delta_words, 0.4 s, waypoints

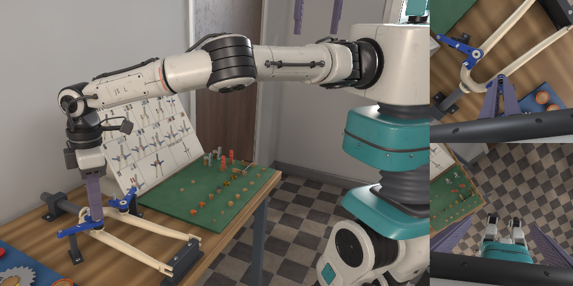R 325 43 1094, 0 100 0, 94 0 34, 128. L -261 416 616, 0 100 0, 46 0 -89, 9. Base. Camera 513, 0 37 93, 100 -1 0

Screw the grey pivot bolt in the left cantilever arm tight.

R right 1 near 1 L up 1 cw 23 close 9 B500500500
